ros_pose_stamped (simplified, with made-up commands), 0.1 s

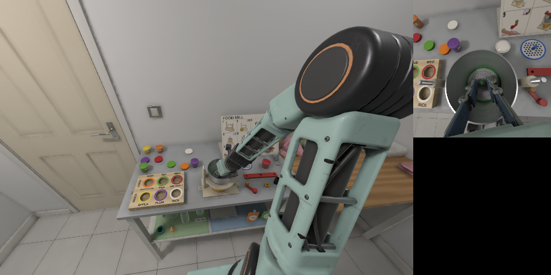R 466 -12 970, 45 10 -89, 22 -98 0, 26. Base. Camera 7 124 1557, 80 -10 -59, -13 -99 0
pose: {position: {x: 0.4663, y: -0.0121, z: 0.9704}, orientation: {x: -0.966, y: -0.106, z: -0.235, w: 0.028}}
gripper: {position: 0.0258}
base: {forward: 0.0000, left: 0.0000, turn_left: 0.000}

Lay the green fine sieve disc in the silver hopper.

pose: {position: {x: 0.4606, y: -0.0136, z: 0.9966}, orientation: {x: -0.966, y: -0.106, z: -0.235, w: 0.028}}
base: {forward: -0.0001, left: 0.0000, turn_left: 0.000}
